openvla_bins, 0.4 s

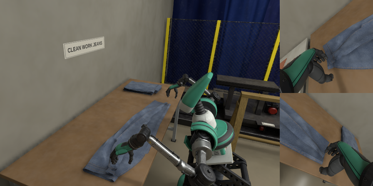R 301 32 1781, -3 92 38, -91 -18 36, 56, tips 15 11 124, 21 82 125, 4 82 125, -13 83 122, -28 85 109. L -87 350 982, -4 92 40, 97 13 -21, 56, tips 15 -11 124, 21 -82 126, 4 -82 125, -13 -83 121, -28 -85 109. Base. Camera 1620, 4 -92 -39

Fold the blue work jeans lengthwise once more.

126 121 126 128 128 128 147 128 128 128 128 128 128 128 128 128 128 128 128 128 128 128 126 121 127 128 128 128 150 128 128 128 128 128 128 128 128 128 128 128 128 128 128 128 128 128 128
